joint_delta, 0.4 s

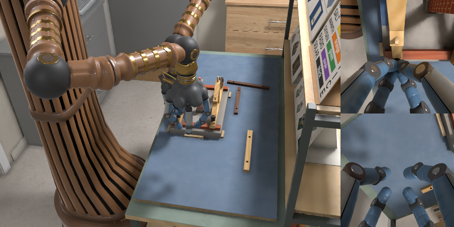R joints 70 86 -104 122 78 -80 39, 546 -338 221, 0 0 -100, 96 27 0, 37, tips 0 -28 179, 28 0 179, 0 29 179, -29 0 179. L joints 4 86 -116 107 78 -66 -29, 465 -139 125, -1 -1 -100, 70 71 -1, 1, tips 0 10 181, 11 0 181, 0 -11 181, -11 0 181. Torso joints 509. Base. Camera 759 -1334 1052, -21 76 -61, 97 22 -5

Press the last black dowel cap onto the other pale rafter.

R500501501502501499501499t500500500i500501500m500500500r500500500 L507512514515508489503499t500493496i491500495m500508496r508500496 T499 B500500500
